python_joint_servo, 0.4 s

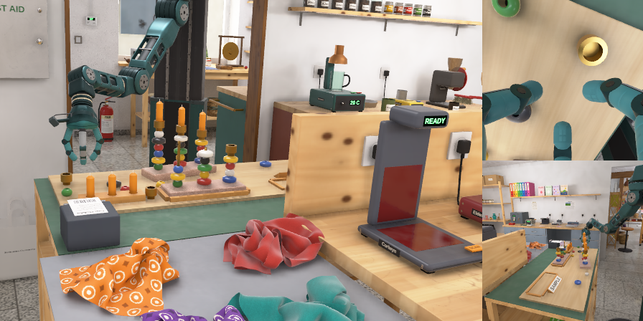R joints 19 39 65 26 -73 139, 619 -141 100, -1 1 -100, -93 -36 0, 44, tips 0 -30 152, 26 15 152, -26 15 152. Torso joints 775. Base. Camera 2102 446 525, -96 -7 -26, -9 99 6
arm.servo_j([0.340, 0.674, 1.132, 0.454, -1.276, 2.427])
arm.gripper.move(0.044)
arm.move_thumb(0.000, -0.030, 0.152)
arm.move_index(0.026, 0.015, 0.152)
arm.move_middle(-0.026, 0.015, 0.152)
torso.move(0.775)
base.move(0.000, 0.000, 0.000)

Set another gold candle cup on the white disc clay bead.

arm.servo_j([0.420, 0.768, 0.832, 0.507, -1.101, 2.288])
